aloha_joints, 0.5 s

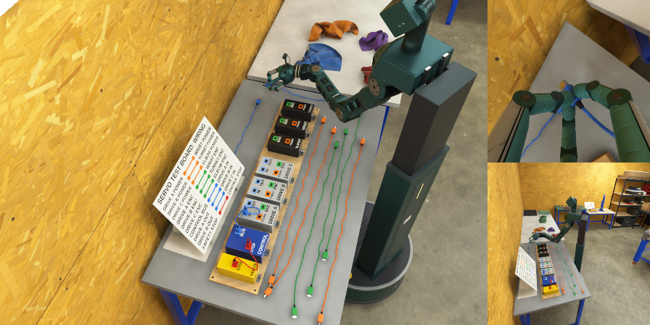R joints 15 25 73 81 -50 102, 687 6 67, 62 42 -67, -55 -37 -74, 6, tips 0 -1 144, 14 8 150, -14 8 151. Torso joints 646. Base. Camera -548 1128 1556, 50 -38 -78, -65 -76 -5
[0.267, 0.440, 1.272, 1.407, -0.876, 1.784, 0.04, 0.000, -0.001, 0.144, 0.014, 0.008, 0.150, -0.014, 0.008, 0.151, 0.646, 0.000, 0.000, 0.000]

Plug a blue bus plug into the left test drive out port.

[0.272, 0.433, 1.289, 1.400, -0.885, 1.797, 0.05, 0.000, 0.003, 0.141, -0.017, -0.006, 0.128, 0.016, -0.006, 0.129, 0.646, 0.000, 0.000, 0.001]
